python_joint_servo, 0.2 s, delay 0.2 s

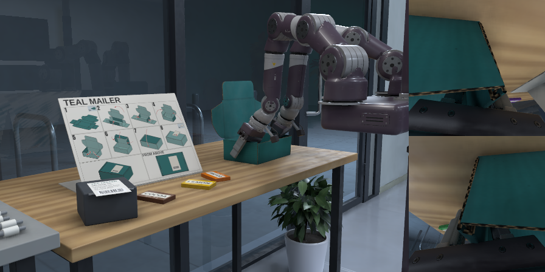R joints -15 55 7 112 38 -27 -32, 510 -131 812, 51 -15 -85, -8 97 -22, 41. L joints -20 49 19 105 56 -28 -39, 494 124 812, 48 24 -85, -5 97 24, 39. Torso joints 708. Base. Camera -467 1280 1102, 69 -71 -14, -71 -70 -1
right.servo_j([-0.264, 0.963, 0.115, 1.958, 0.663, -0.470, -0.557])
right.gripper.move(0.041)
left.servo_j([-0.345, 0.848, 0.333, 1.832, 0.986, -0.480, -0.676])
left.gripper.move(0.039)
torso.move(0.708)
base.move(0.000, 0.000, 0.000)

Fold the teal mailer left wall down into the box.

right.servo_j([-0.294, 0.946, 0.107, 1.976, 0.736, -0.497, -0.599])
left.servo_j([-0.363, 0.821, 0.346, 1.848, 0.969, -0.507, -0.645])
left.gripper.move(0.041)
